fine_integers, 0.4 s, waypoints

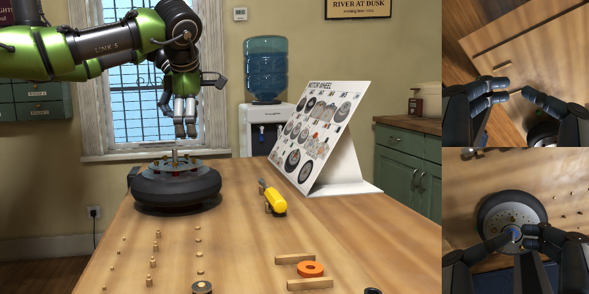R 479 -27 164, 0 0 -100, -15 -99 0, 16, tips 0 -17 129, 12 16 130, -12 16 130. L 445 361 169, 0 0 -100, 87 -49 0, 16, tips 0 17 129, 12 -16 131, -12 -15 131. Base. Camera 486 -800 284, 7 98 -18, 100 -8 -4
47887,-2715,16399,31311,-2389,-75,1583,0,-1705,12923,1151,1586,13028,-1151,1589,13047,44455,36070,16926,-27081,-15924,35,1578,0,1712,12945,1152,-1611,13096,-1151,-1542,13055,0,0,0

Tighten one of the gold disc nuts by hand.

44063,-2474,15837,31099,5034,503,1650,0,-1728,12909,1151,1569,13028,-1151,1618,13003,44457,36072,16943,-27076,-15923,31,1609,0,1744,12947,1151,-1601,13104,-1151,-1539,13020,-6,15,3
